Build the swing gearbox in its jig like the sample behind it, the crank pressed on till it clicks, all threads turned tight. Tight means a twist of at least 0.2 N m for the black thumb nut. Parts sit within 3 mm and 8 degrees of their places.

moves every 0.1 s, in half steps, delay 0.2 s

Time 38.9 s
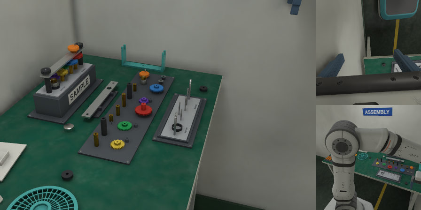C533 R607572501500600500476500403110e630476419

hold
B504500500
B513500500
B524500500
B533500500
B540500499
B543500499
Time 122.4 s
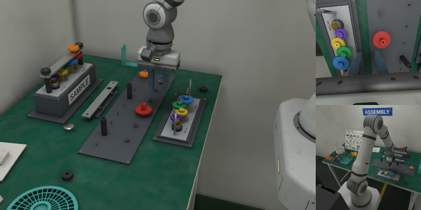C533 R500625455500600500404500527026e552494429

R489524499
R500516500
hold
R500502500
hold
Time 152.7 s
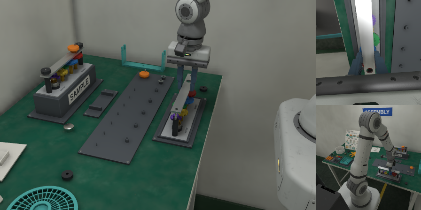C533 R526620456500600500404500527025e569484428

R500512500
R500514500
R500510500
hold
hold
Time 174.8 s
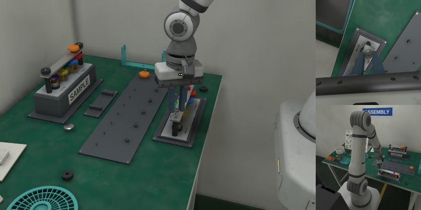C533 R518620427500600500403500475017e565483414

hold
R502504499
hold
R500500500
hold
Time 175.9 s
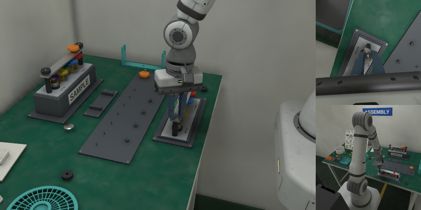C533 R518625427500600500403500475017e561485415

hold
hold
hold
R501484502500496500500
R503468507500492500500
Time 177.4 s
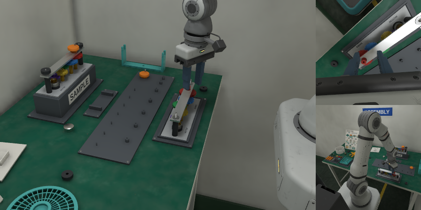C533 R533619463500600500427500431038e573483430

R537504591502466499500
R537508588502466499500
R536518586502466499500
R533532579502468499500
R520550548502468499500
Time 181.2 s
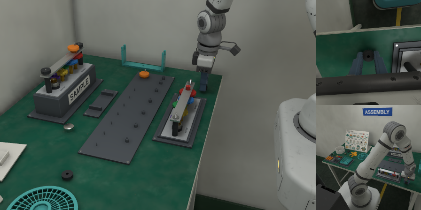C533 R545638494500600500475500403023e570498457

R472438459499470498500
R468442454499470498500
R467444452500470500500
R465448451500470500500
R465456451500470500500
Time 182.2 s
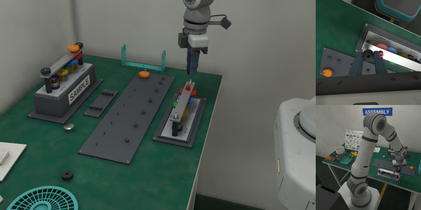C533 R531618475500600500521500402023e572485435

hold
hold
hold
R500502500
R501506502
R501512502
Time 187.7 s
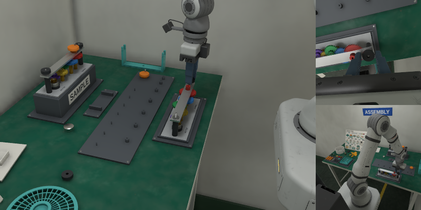C533 R531623475500600500520500598031e569488439

R502500499500390500500
R502500499500388500500
R500500500500388500500
R500500500500388500500
R500500500500390500500
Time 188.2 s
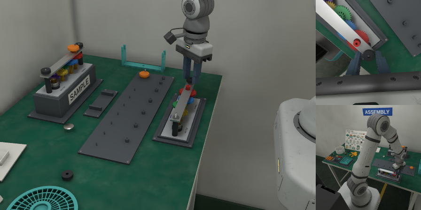C533 R532623475500600500426500567031e569488438

R500498500499390498500
R500498500499388498500
R500500500500388500500
R500500500500390500500
R500500500500390500500
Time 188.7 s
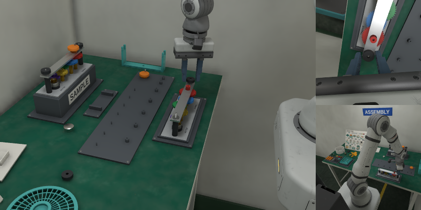C533 R531623475500600500404500470031e569488438

R500500500500388500500
R500500500500388500500
R500500500500390500500
R500500500499390498500
R500500500499388498500
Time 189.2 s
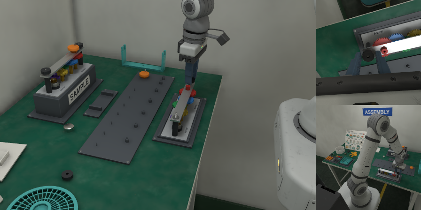C533 R531623475500600500476500403031e569488438

R500500500500388500500
R500500500500388500500
R500498500500390500500
R500498500500390500500
R502500499500388500500
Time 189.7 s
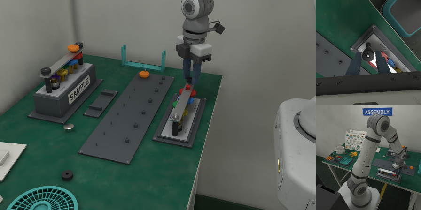C533 R531623475500600500571500430031e569488438

R502500499500388500500
R500500500500390500500
R500500500500390500500
R500500500500396500487
R500500500500432500500
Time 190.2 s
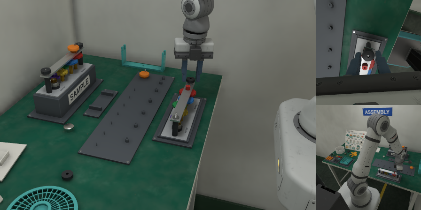C533 R531623475500600500594500535031e569488438

R500500500500472500500
hold
hold
R500500500500500500493
R500500500500500500504
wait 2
R500500500500546500500
R500500500500592500500
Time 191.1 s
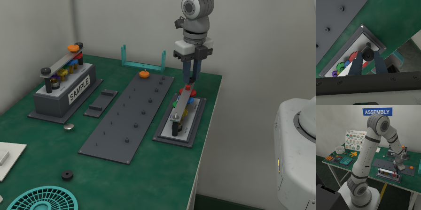C533 R531623475500600500584500554025e569488438

R500500500500610500500
R500500500500612500500
R500500500500612500500
R501500502500612500500
R501500502500612500500
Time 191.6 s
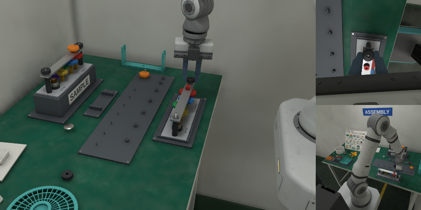C533 R531623475500600500596500472025e569488438

R500500500500610500500
R500500500500610500500
R502500499500612500500
R502500499500612500500
R502500499502612499500
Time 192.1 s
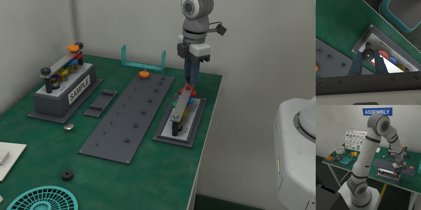C533 R531623475500600500526500403025e569488439

R502500499502612499500
R500500497500612500500
R502500499500610500500
R500500497500610500500
R500500497500612500500
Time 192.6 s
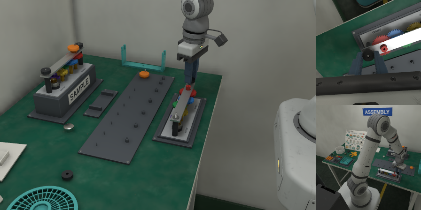C533 R531623475500600500423500436025e569488439

R500500497500612500500
R500500497500612500500
R500500497500612500500
R500500497500612500500
R499500498500610500500
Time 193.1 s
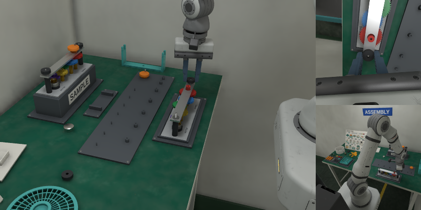C533 R532623475500600500403500524025e569488439

R499500498500610500500
R499500498500612500500
R499500498500612500500
R499500498500612500500
R499500498500612500500
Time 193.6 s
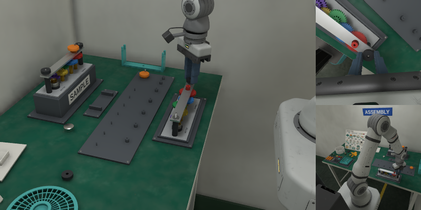C533 R532623475500600500481500598025e569488439

R499500498500604500510
R499500498500566500507
R499500498500526500500
R500500500500506500500
hold
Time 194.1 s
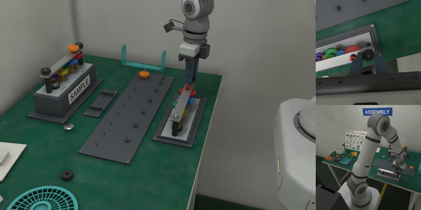C533 R531623475500600500551500586034e569488439

hold
hold
hold
hold
R500498500500454500500
R500498500500408500500
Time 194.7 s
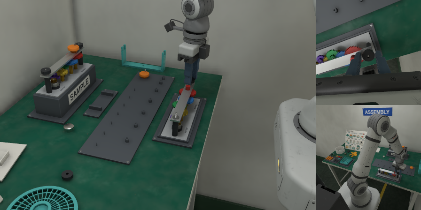C533 R531623475500600500551500586032e569488439

R500500500500390500500
R500500500500390500500
R500500500500390500500
R500500500500388500500
R500500500500388500500
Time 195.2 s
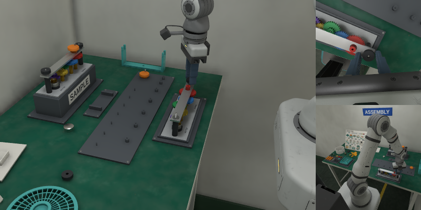C533 R531623475500600500451500587032e569488439

R500500500500388500500
R500500500500390500500
R500500500499390498500
R500500500499388498500
R500500500500388500500
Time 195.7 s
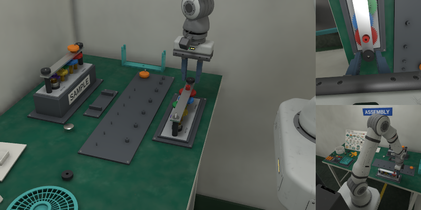C533 R531623475500600500401500512032e569488439

R502498499500388500500
R502498499500388500500
R500500500499390498500
R500500500499390498500
R500500500500388500500
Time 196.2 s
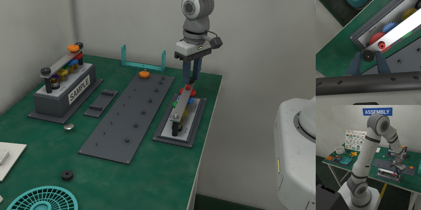C533 R532623475500600500439500421032e569488439

R500500500500388500500
R500500500500390500500
R500500500500390500500
R500500500500388500500
R500500500500388500500
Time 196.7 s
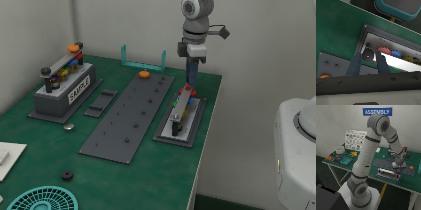C533 R531623475500600500537500407032e569488439

R500500500500388500500
R500498500500388500500
R500498500500390500500
R500500500500390500500
R500500500500388500500
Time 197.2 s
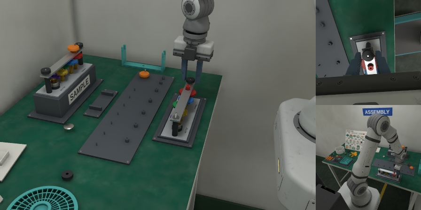C533 R531623475500600500599500485032e569488438

R500500500500396500487
R500500500500434500500
R500500500500472500500
hold
hold
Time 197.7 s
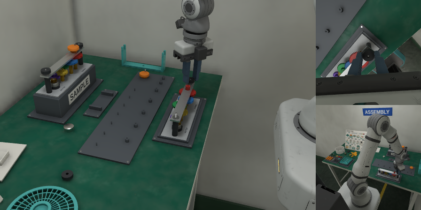C533 R531623475500600500584500554025e569488439

R500500500500502500493
hold
hold
R500500500500546500500
R500500500500592500500
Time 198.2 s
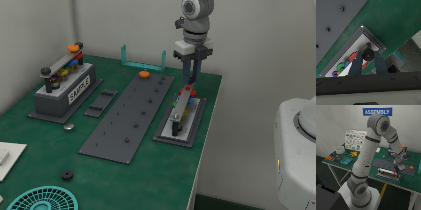C533 R531623475500600500584500554025e569488439

R500500500500610500500
R500500500500610500500
R500500500500610500500
R501500502500612500500
R503500500500612500500
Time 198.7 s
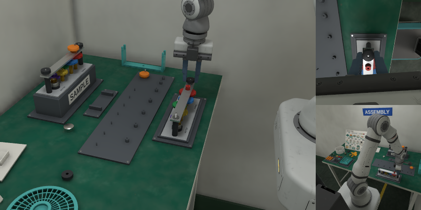C533 R531623475500600500589500454025e569488439

R502500499500612500500
R500500500500612500500
R500500500500612500500
R500500500500612500500
R502500499500610500500
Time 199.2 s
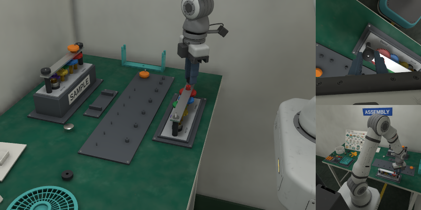C533 R531623475500600500515500401025e569488439

R500500497500610500500
R500500497500612500500
R502500499500612500500
R500500497500612500500
R500500497500612500500
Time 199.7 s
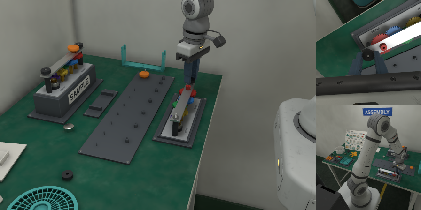C533 R531623475500600500423500437025e569488439

R500500497500612500500
R500500497500612500500
R500500497500610500500
R499500498500610500500
R499500498500612500500
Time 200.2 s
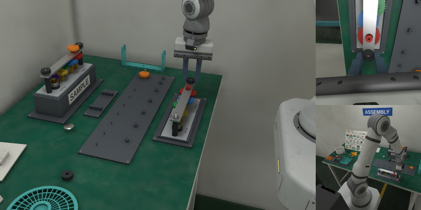C533 R532623475500600500406500534025e569488439

R499500498500612500500
R499500498500612500500
R499500498500612500500
R499500498500612500500
R499500498500610500500
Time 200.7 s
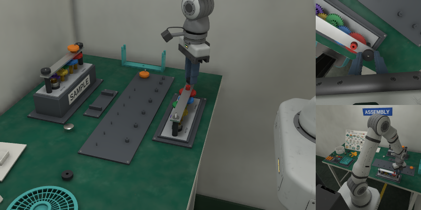C533 R532623475500600500492500600025e569488439

R499500498500604500510
R499500498500568500507
R499500498500528500500
R500500500
hold
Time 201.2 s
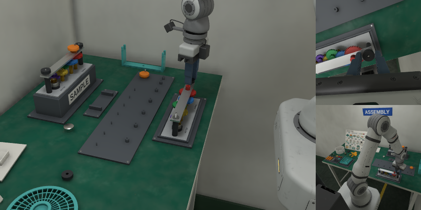C533 R531623475500600500552500585032e569488439

hold
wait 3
R500500500500454500500
R500500500500408500500
R500500500500390500500
R500498500500388500500
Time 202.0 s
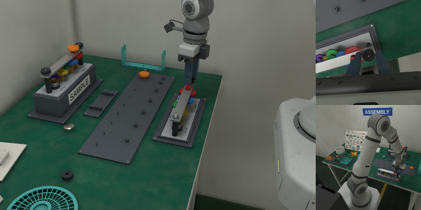C533 R531624475500600500531500595032e569488439

R500498500500388500500
R500500500500388500500
R500500500500390500500
R500500500500390500500
R500500500500388500500
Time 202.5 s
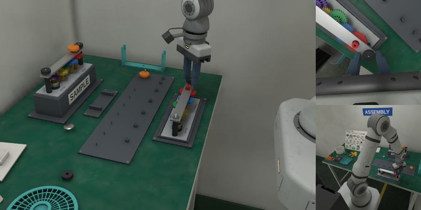C533 R531623475500600500427500568032e569488439

R502500499499388498500
R502500499499388498500
R500500500500388500500
R500500500500390500500
R500498500500390500500
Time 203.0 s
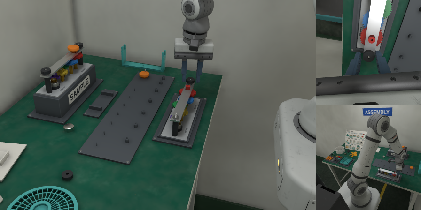C533 R531623475500600500402500481032e569488439

R500498500500388500500
R500500500500388500500
R500500500499388498500
R500500500499388498500
R500500500500388500500
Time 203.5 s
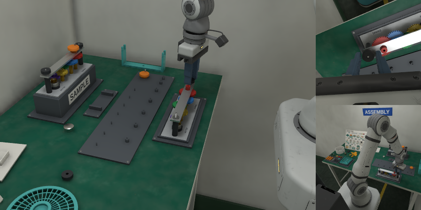C533 R531623475500600500476500403032e569488439

R500500500500390500500
R500500500500390500500
R500500500500388500500
R500500500500388500500
R500498500500388500500
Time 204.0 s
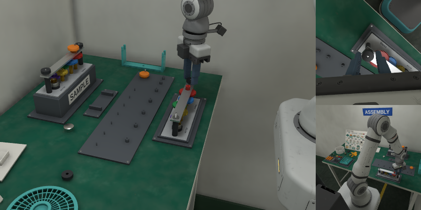C533 R531624475500600500564500423032e569488439

R500500500500388500500
R500500500500388500500
R500500500500390500500
R500498500500396500487
R500500500500432500500
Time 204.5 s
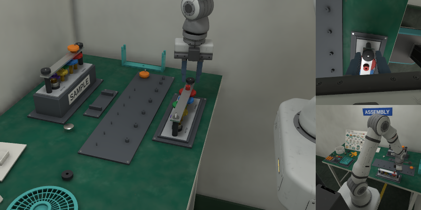C533 R531624475500600500599500516032e569488439

R500500500500472500500
R500500500
hold
R500500500500502500494
hold
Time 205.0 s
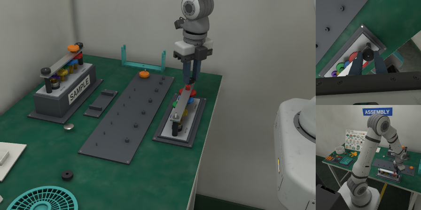C533 R531623475500600500584500554024e569488439

hold
hold
R500500500500546500500
R500500500500592500500
R500500500500610500500
R500500500500610500500
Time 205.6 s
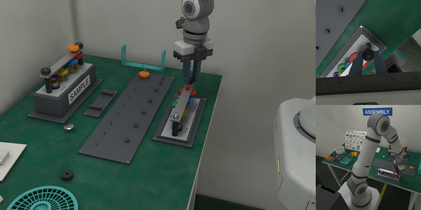C533 R531623475500600500594500533024e569488439

R500500500500610500500
R500500500500612500500
R503500500500612500500
R503500500500612500500
R500500500501612502500
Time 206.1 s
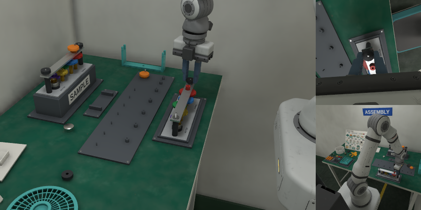C533 R531623475500600500577500436024e569488439

R500500500500610500500
R500500500500610500500
R502500499502612499500
R502500499502612499500
R502500499500612500500
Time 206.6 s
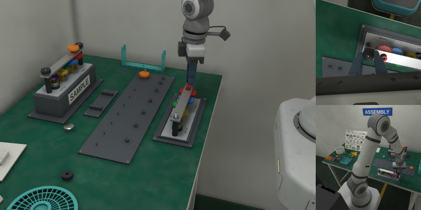C533 R531623475500600500485500401023e569488439

R502500499500612500500
R500500497500610500500
R500500497500610500500
R500500497500612500500
R500500497500612500500
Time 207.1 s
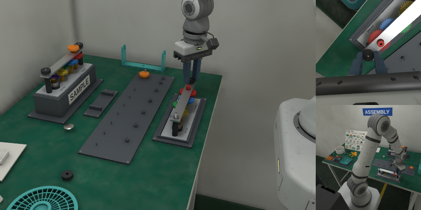C533 R531624475500600500407500462023e569488439

R500500497500612500500
R499500498500612500500
R499500498500610500500
R499500498500610500500
R499500498501612502500
